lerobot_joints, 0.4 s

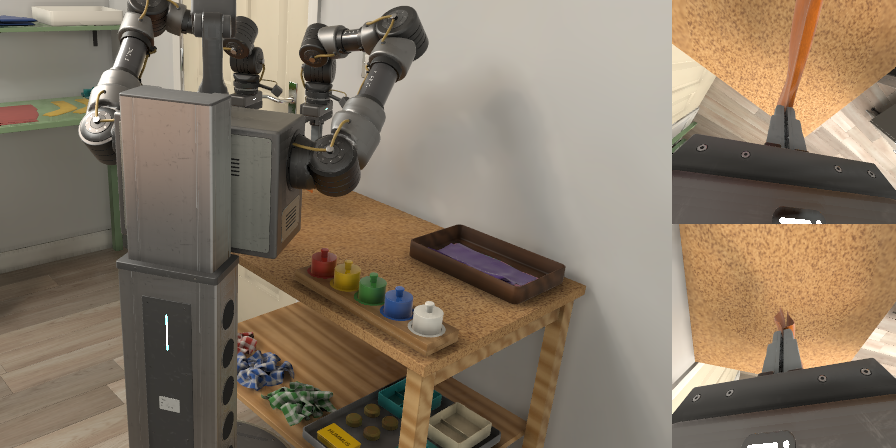R joints 132 15 -110 109 -69 36 -83, 462 -112 204, 0 0 -100, -100 7 0, 2. L joints 133 12 -113 103 -67 38 86, 478 95 204, 0 0 -100, -100 8 0, 2. Torso joints 594. Base. Camera -1259 -586 687, 91 21 -36, 25 -97 6
{"right_j1.pos": 132.5, "right_j2.pos": 15.5, "right_j3.pos": -110.1, "right_j4.pos": 108.5, "right_j5.pos": -69.2, "right_j6.pos": 36.4, "right_j7.pos": -83.4, "right_grip.pos": 2, "left_j1.pos": 132.9, "left_j2.pos": 11.9, "left_j3.pos": -113.0, "left_j4.pos": 103.4, "left_j5.pos": -67.2, "left_j6.pos": 37.8, "left_j7.pos": 85.9, "left_grip.pos": 2, "t1.pos": 594.4, "forward.pos": 0.0, "left.pos": 0.0, "turn_left.pos": 0.0}

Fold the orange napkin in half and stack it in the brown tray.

{"right_j1.pos": 133.1, "right_j2.pos": 16.6, "right_j3.pos": -112.2, "right_j4.pos": 106.7, "right_j5.pos": -69.7, "right_j6.pos": 36.6, "right_j7.pos": -90.6, "right_grip.pos": 5, "left_j1.pos": 132.7, "left_j2.pos": 10.1, "left_j3.pos": -112.1, "left_j4.pos": 101.7, "left_j5.pos": -67.7, "left_j6.pos": 38.5, "left_j7.pos": 89.9, "left_grip.pos": 4, "t1.pos": 594.3, "forward.pos": 0.0, "left.pos": 0.0, "turn_left.pos": 0.0}
